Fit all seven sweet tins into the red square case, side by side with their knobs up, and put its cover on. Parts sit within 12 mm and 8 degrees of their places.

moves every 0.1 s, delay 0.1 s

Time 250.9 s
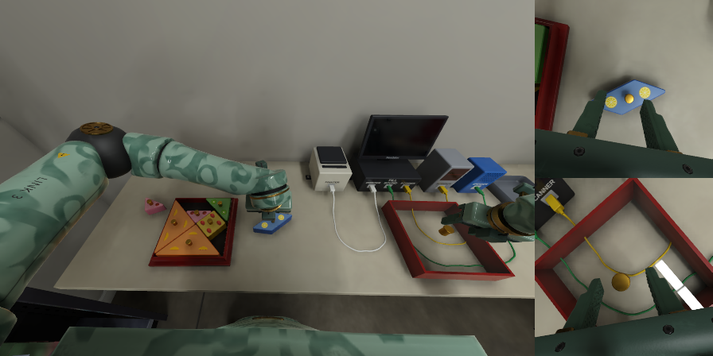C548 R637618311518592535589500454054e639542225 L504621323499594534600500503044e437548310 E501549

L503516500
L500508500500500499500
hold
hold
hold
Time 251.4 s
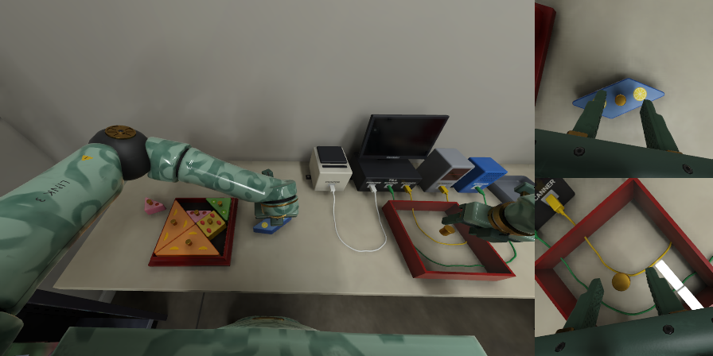C548 R637618311518592535589500454054e639542224 L506627323499594534600499504044e438550310 E501549

hold
L500500499
L499500499
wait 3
L499507500
L499515500
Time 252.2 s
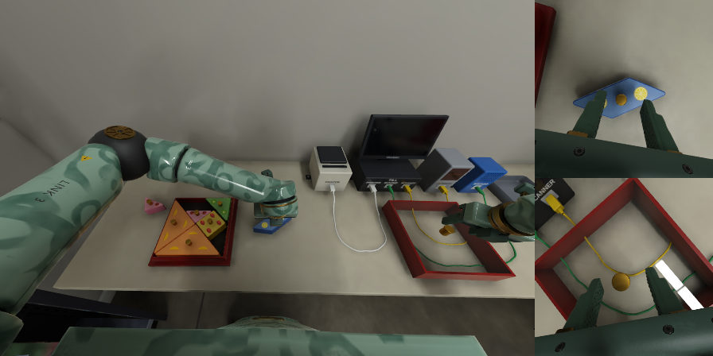C548 R637618311518592535589500454054e639542224 L506628323499594534600499504044e438551310 E501549

L499517500500501501500
L499512500e504503499
L499508500500500500500e504498500
L500504500e503496501
L500502500e502497501
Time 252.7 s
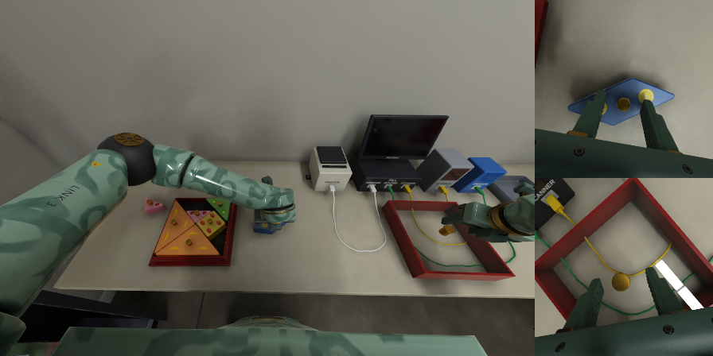C548 R637618311518592535589500454054e639542225 L505634323499594534600500504044e440553309 E501549

hold
hold
L500499499500500500460
L500500499500500500460
L500500500500500500464
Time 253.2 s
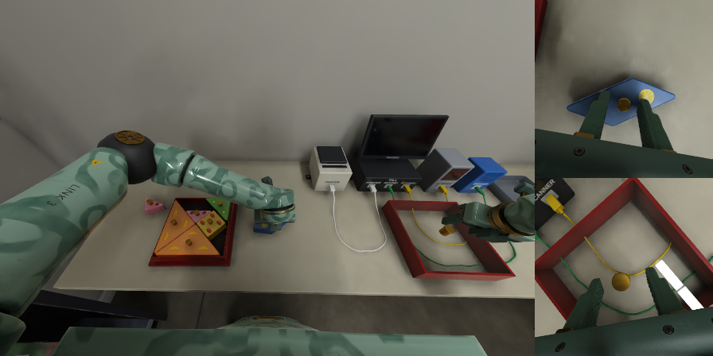C548 R637618311518592535589500454054e639542224 L505634323499594534600500504015e440552309 E501549

hold
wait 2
L499487500
L498472500
L494459501500502500500
L487456502500504500500
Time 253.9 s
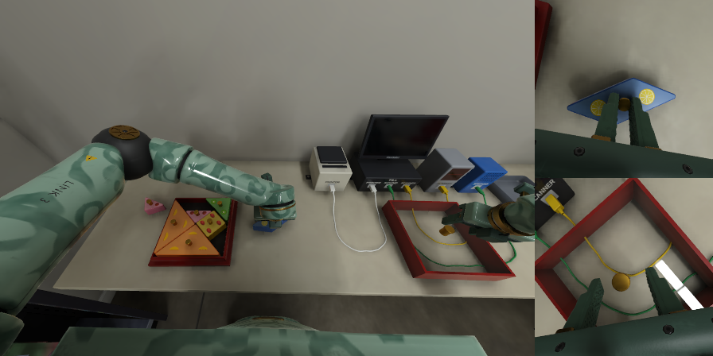C548 R637618311518592535589500454054e639542224 L505627323499594534600500504015e438546310 E501549

L474462505500507500500
L461473508500510500500
L452486511500512500500
L449494511500514500500
L449498511500514500500
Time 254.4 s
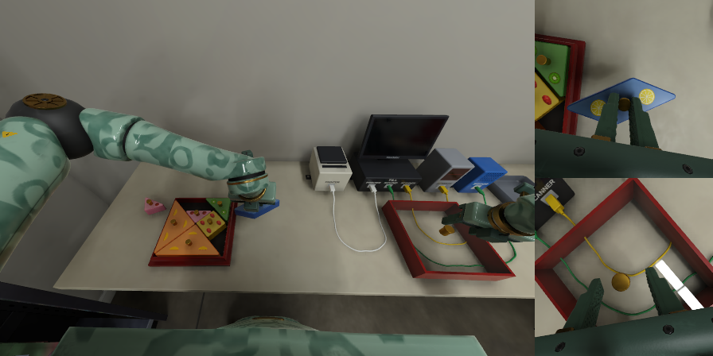C548 R637618311518592535589500454054e640542224 L487613327505594533599500487015e414536306 E501549

L449499511500513501500
L449499511500513501500e453492473
L449499511500514500500e457494470
L449499511500514500500e458496467
L449500511500513500500e463497467
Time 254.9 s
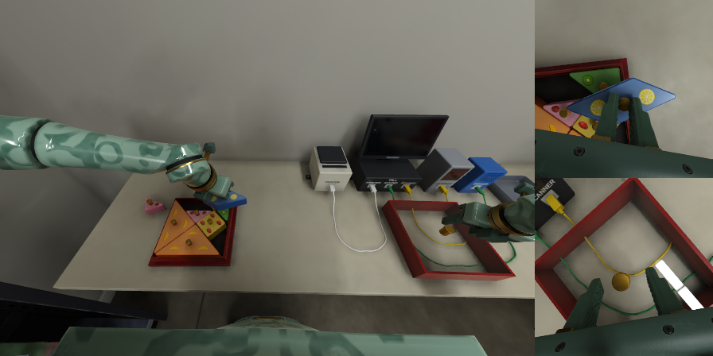C548 R637618311518592535589500454054e639542225 L461612333513594531593500463015e389533291 E501549

L451501511500513500500
L454502510501512501500
L462507508501510501500
L473511506500507501500
L486511503500504500500
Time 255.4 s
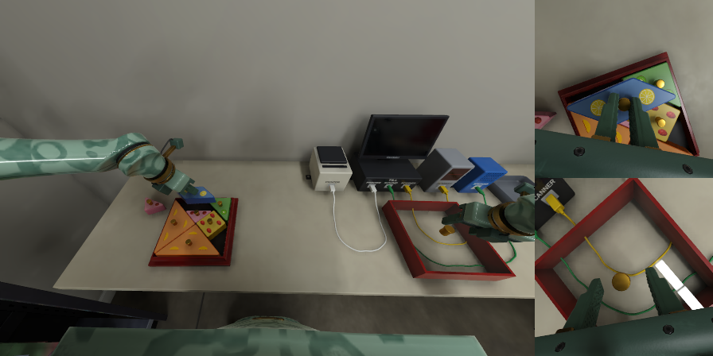C548 R637618311518592535589500454054e640542224 L438615338519594528583500444015e378534279 E501549

L496508501
L500504499
hold
hold
L500504500
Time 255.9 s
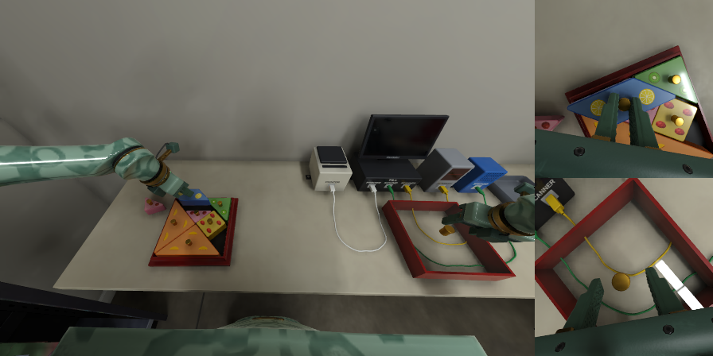C548 R637618311518592535589500454054e640542224 L436618338519594527582500443015e377535278 E501549

L500509499499501500500
L500513499
L500515499
L500516500
L500516500
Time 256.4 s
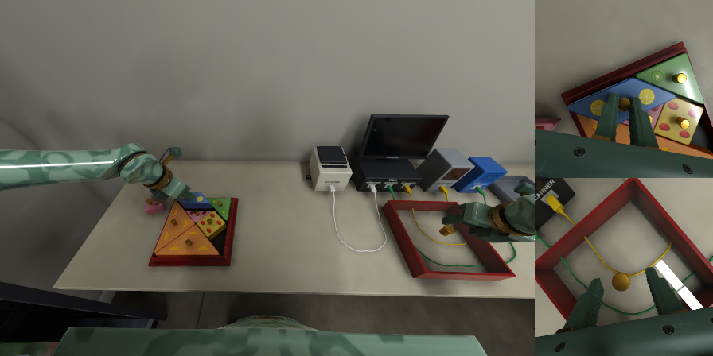C548 R637618311518592535589500454054e640542224 L436624338520595526581499442015e378538280 E501549

L500515500
L500514499e504505504
L500511499e503503503
L500506500e502502502
R500500499 Le501500502
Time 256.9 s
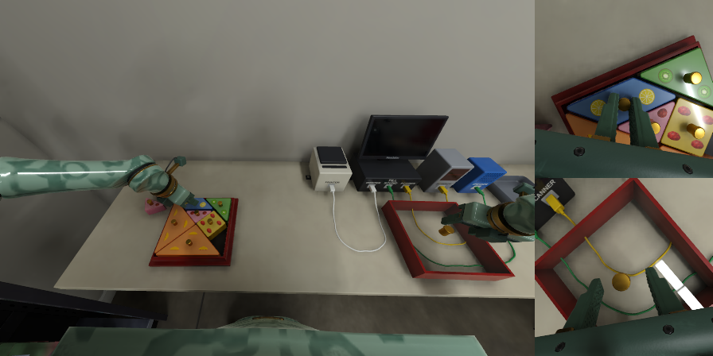C548 R637618311518592535589500454054e640542225 L436631338520595526581499442015e380542282 E501549

L500500500
hold
hold
L500500500500500500518
hold
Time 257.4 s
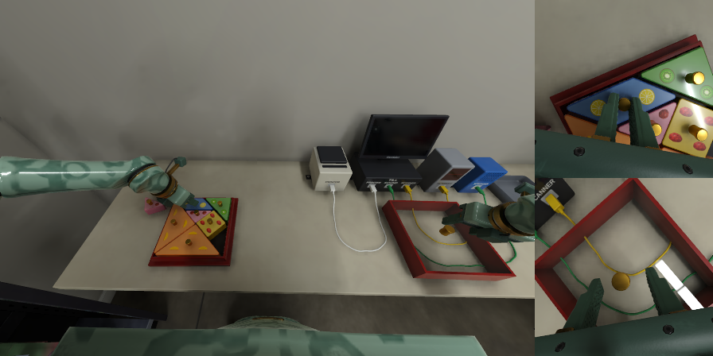C548 R637618311518592535589500454054e640542224 L436631338520594526581499442015e380541282 E501549

hold
hold
L500497499
L499485499
L497473500500498500511
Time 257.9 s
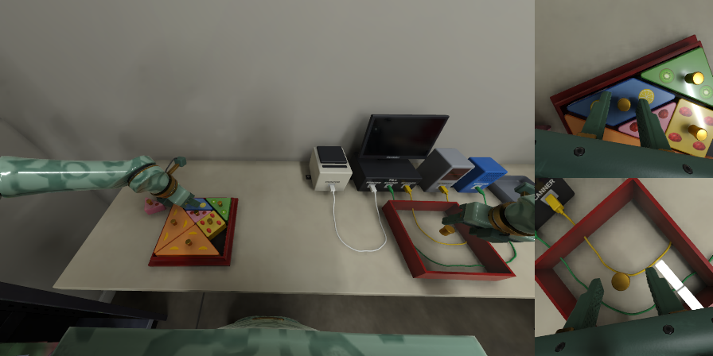C548 R637618311518592535589500454054e640542224 L436629338520594526581499442033e380540281 E501549

L489468500500492500500
L481471500500486500500
L475481501500483500500
L473490502500482500500
L473497502500481500500
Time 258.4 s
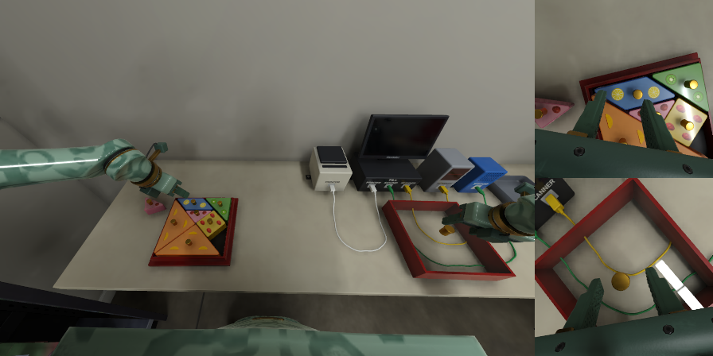C548 R637618311518592535589500454054e640542224 L427617338513594530593499462044e374535273 E501549

L473499501500481500500
L473500501500481500500
L472500501501481500500
L472500501501481500500
L472500501500481501500e497498494
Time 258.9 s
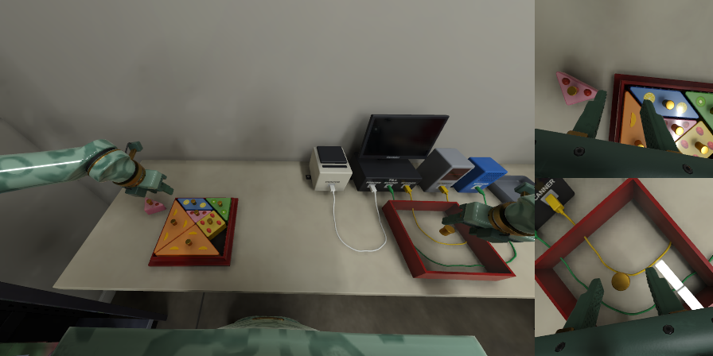C548 R637618311518592535589500454054e640542224 L412617339502594534600499496044e371537267 E501549

L473500501500481501500
L473500500500481500500
L473505500500481500500
L475510500500483500500
L481518500500487501500
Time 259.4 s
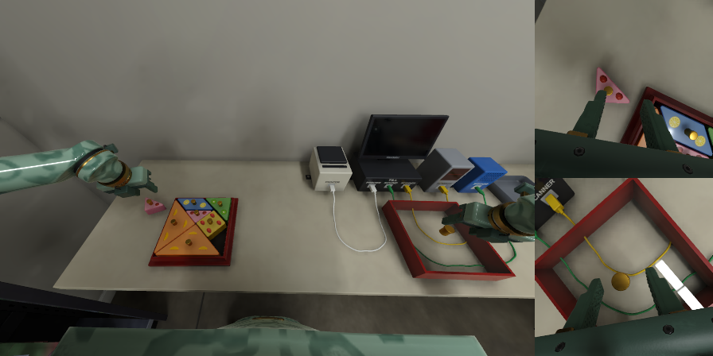C548 R637618311518592535589500454054e640542224 L399619339491594532596499529044e370537265 E501549

L488523500500492501500
L495519500500496500500
L499511500
hold
L500501499
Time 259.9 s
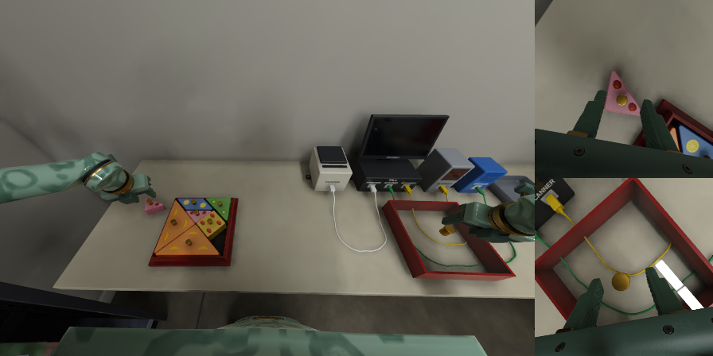C548 R637618311518592535589500454054e640542224 L395627339488594532593500536044e370540267 E501549

hold
hold
L499507500
L499514501500501501500
L500516501
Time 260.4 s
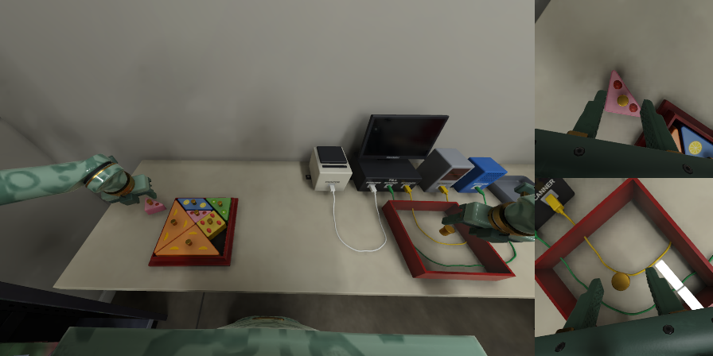C548 R637618311518592535589500454054e640542224 L395630339488594532593500536044e371541268 E501549

L500512500
L500508499
L500504500
L500502500
hold
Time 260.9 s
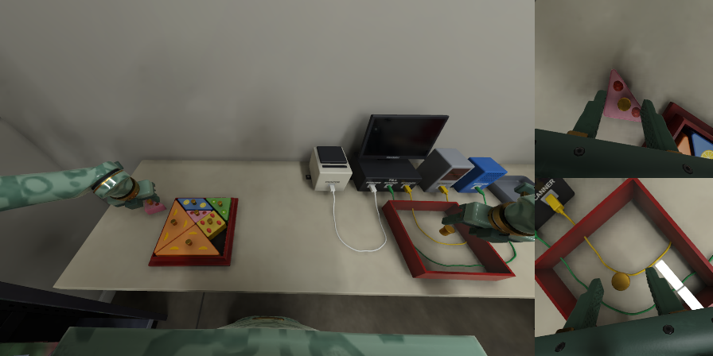C548 R637618311518592535589500454054e640542224 L395634339487594532594501535044e372543269 E501549

hold
L500499500501500500460
L500500500501500500460
L500500500500500500460
L500500500500500500485
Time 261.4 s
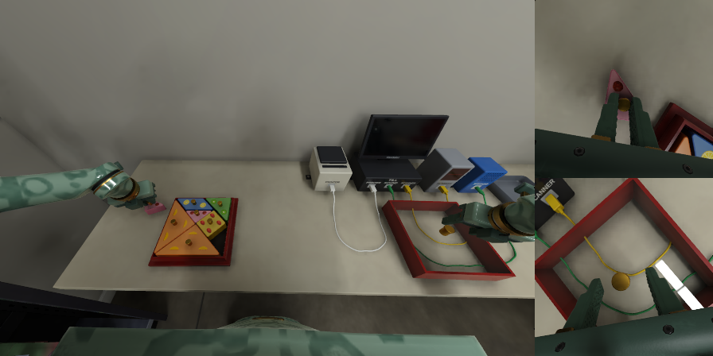C548 R637618311518592535589500454054e640542224 L395634340487594532594500535014e372543269 E501549

hold
hold
L500486499e498491497
L501471499
L505459497499502500500
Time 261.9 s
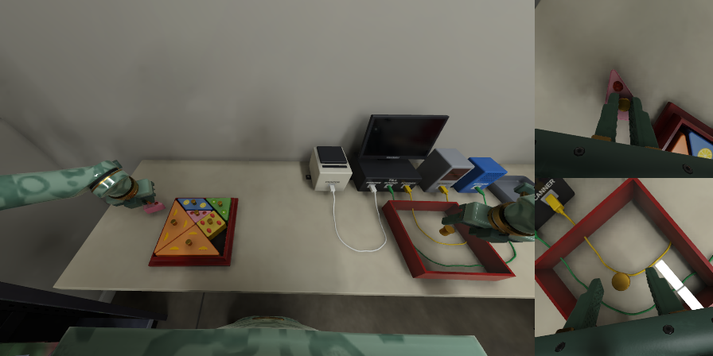C548 R637618311518592535589500454054e640542224 L395629339487594533594500535014e371540267 E501549

L511456494499506500500
L522462489500511500500
L532475485500516500500
L537487483500518500500
L538494482500519500500
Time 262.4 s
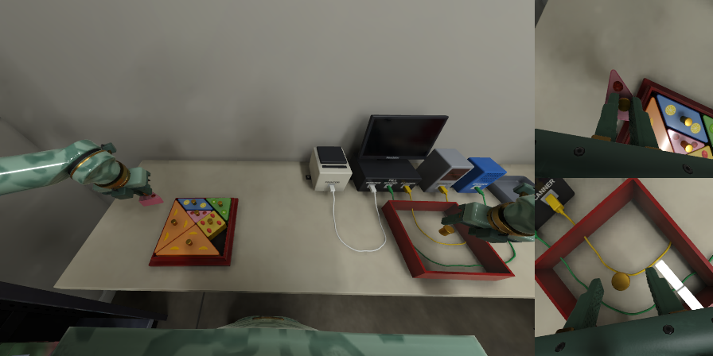C548 R637618311518592535589500454054e640542225 L407613334494594534599501515014e368536262 E501549

L538498482500519500500
L538500482500519499500e503498506
L538500482500519499500e504495509
L538500482500519500500e505496511
L538500481499519500500
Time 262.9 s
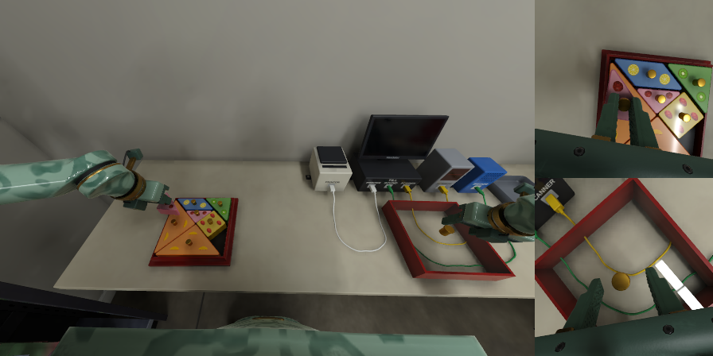C548 R637618311518592535589500454054e640542224 L427613325506594534598501481014e370534265 E501549

L538499481499519500500
L537500481500518499500
L537500482500518499500
L538500481500519500500
L537500481500519500500
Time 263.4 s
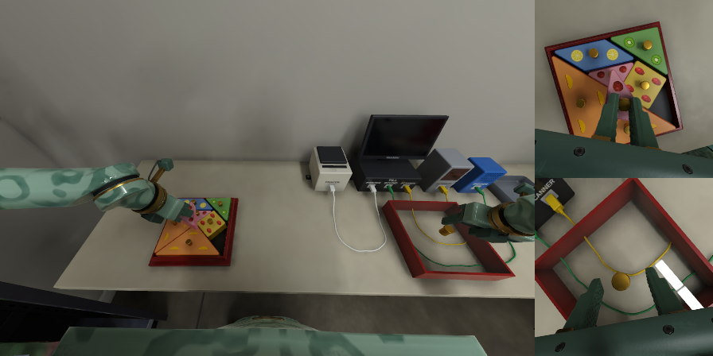C548 R637618311518592535589500454054e640542224 L447613315517594530587500450014e375535274 E501549

L536501481500518500500e516498523
L534502483500517500500e518497524
L528507486500514500500
L521512489499510499500
L511512494500506499500
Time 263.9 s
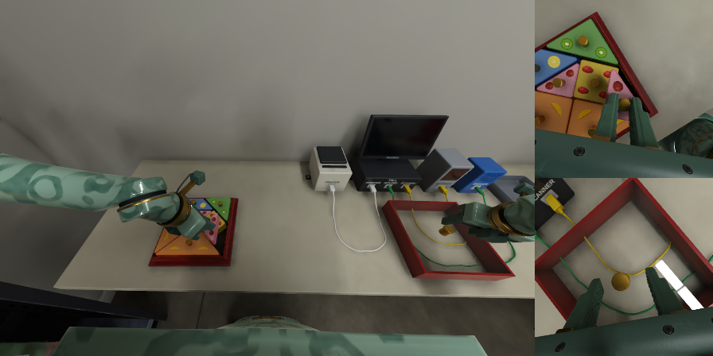C548 R637618311518592535589500454054e639542224 L462616307524594524570500429014e383536285 E501549

L503508498
L500504499500500500500
hold
hold
hold
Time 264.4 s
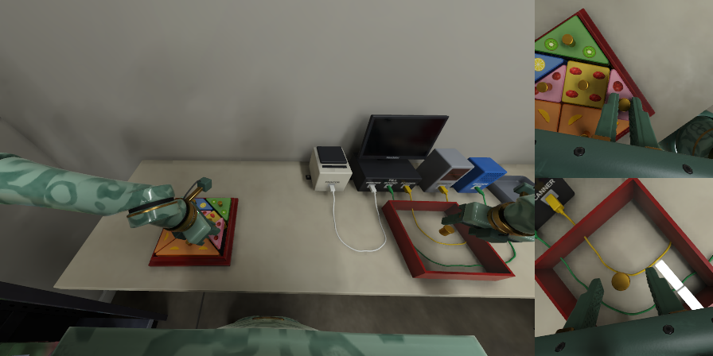C548 R637618311518592535589500454054e639542224 L464618307525594524569500427014e384537286 E501549

L499503500
R500501500 L499508500500500499500
R499509501 L500511500
R497518503 L500513500
R498519503 L500514500
R499516501 L500516500
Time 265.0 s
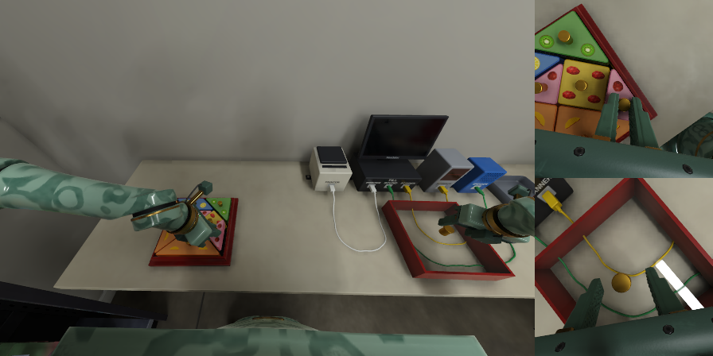C548 R636623312518592535589500454054e640542228 L464623307526594523569499427014e384541287 E501549

R500510500 L500515500
R500506499500500500460 L500514499e504507503
R500502500500500500460 L500510500
R500501500500500500460 L500506500
hold
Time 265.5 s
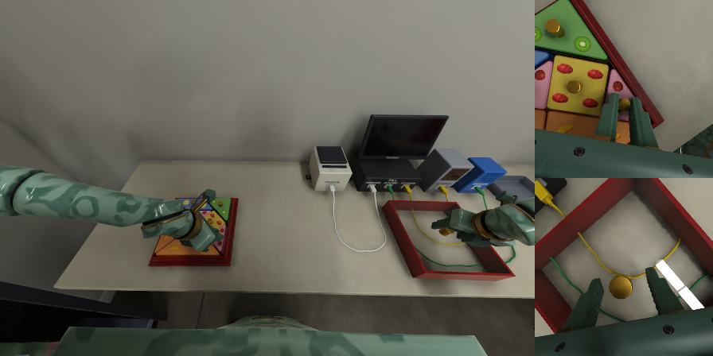C548 R636627312518592535589500454054e640542230 L464631307526594523569499427014e386545288 E501549

hold
R500499499500500500472 L499500500
hold
hold
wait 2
L500499499500500500518
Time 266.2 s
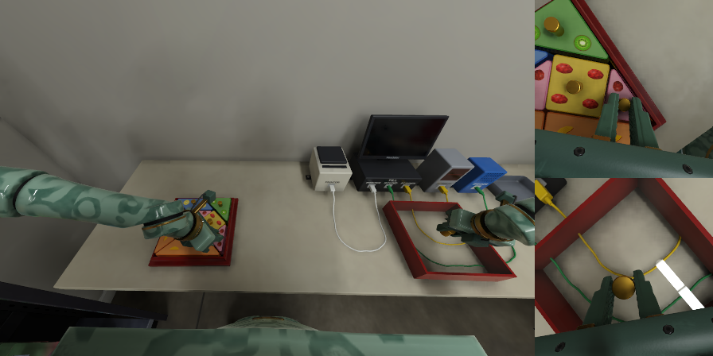C548 R636627312518592535589500454025e640542230 L463631307526594523569499427014e386545287 E501549

hold
hold
L500500500
R500491500 L500492500
R499476500 L499477499
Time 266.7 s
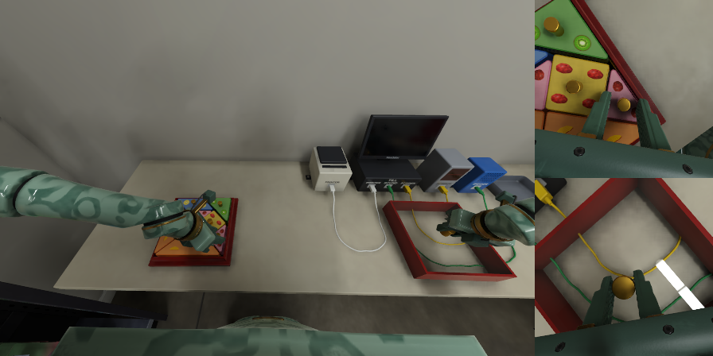C548 R636627312518592534589500454025e640542230 L463630307526594523569499427032e385544287 E501549

R494461500500499500500 L491464498500500500511
R485452500500497500500 L479457497e477471475
R470456501500493500500 L467457497
R455468503500490500500 L458461496e463486444
R445482504500487500500 L452467495e464499434
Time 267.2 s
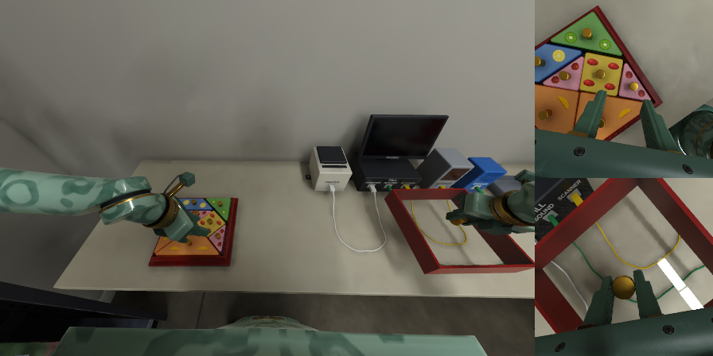C548 R625607312515592535592499462025e639541225 L451610306526594524569499427043e372533271 E501549

R440491504501486501500 L449471494e470506430
R439496503501486501500 L448472494
R439498503500486500500 L448472495
R440499503499486500500 L448474494
R440499503500486500500 L449475494
